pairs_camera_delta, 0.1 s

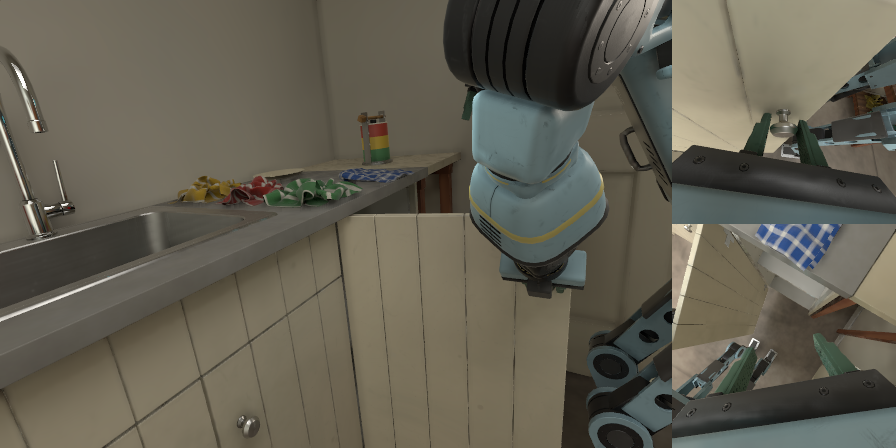R 366 -288 920, -21 96 20, -15 -23 96, 80. L 369 106 619, 50 41 76, 82 5 -57, 36. Base. Camera 1064, -12 -96 -26

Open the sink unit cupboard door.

R: position x=+0 y=+0 z=+0 | L: position x=-7 y=+1 z=-8 rotation rx=+1.5 ry=+1.2 rz=+0.4 grip=-10 | base forward=+0 left=+0 turn_left=+0.0
